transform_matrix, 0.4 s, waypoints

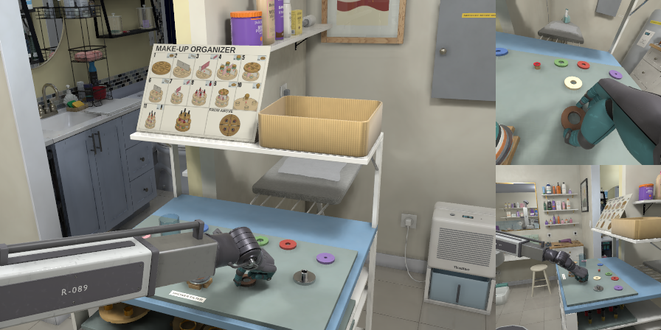R 725 -171 28, 11 41 -90, 95 -30 -2, 26, tips 16 14 122, 15 75 123, 6 36 85, -9 31 77, -18 32 68. Base. Camera -277 -718 775, 83 44 -35, 46 -89 -4
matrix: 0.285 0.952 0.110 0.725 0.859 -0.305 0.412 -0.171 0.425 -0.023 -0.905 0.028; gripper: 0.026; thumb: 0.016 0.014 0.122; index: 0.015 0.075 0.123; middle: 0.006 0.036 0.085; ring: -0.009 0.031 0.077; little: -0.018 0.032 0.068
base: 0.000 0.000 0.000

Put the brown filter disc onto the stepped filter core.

matrix: 0.293 0.951 0.103 0.725 0.858 -0.309 0.410 -0.171 0.422 -0.031 -0.906 0.030; gripper: 0.004; thumb: 0.017 0.039 0.116; index: 0.018 0.048 0.117; middle: 0.006 0.033 0.080; ring: -0.009 0.030 0.072; little: -0.016 0.030 0.062
